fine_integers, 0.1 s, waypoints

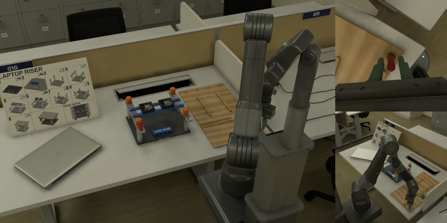R 355 -255 48, 0 0 -100, -83 -56 0, 31. Base. Camera -843 581 1213, 75 -25 -61, -33 -94 -2
35536,-25493,4830,27714,-14730,2,3128,0,0,0

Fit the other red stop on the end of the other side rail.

35545,-25488,4887,27704,-14723,52,857,11,-3,4
